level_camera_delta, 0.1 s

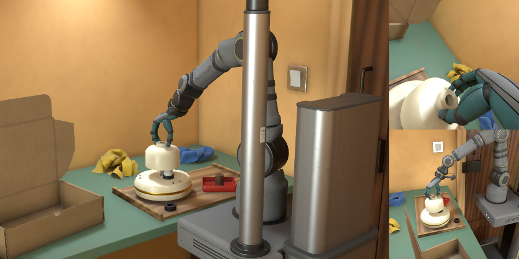R -99 437 1555, 0 100 0, -75 0 66, 33, tips 13 17 104, 21 62 105, 6 62 105. Base. Camera 617, 0 25 97, 100 0 0

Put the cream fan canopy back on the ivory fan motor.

R500517500500500500485t502518496i498489498m499493498 B500500500
